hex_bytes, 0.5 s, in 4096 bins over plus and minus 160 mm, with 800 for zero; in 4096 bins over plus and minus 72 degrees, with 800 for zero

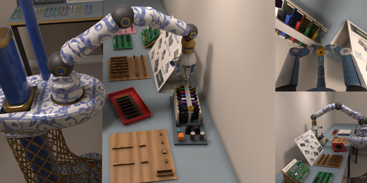R 214 860 1177, 0 100 0, -5 0 100, 27, tips 0 -22 146, 19 11 146, -19 11 145. Base. Camera 1003, -2 63 78, 100 3 0

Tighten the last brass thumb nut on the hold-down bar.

8028067F67F87FF1ADCAF80080080081180E80E7E6813806800800800
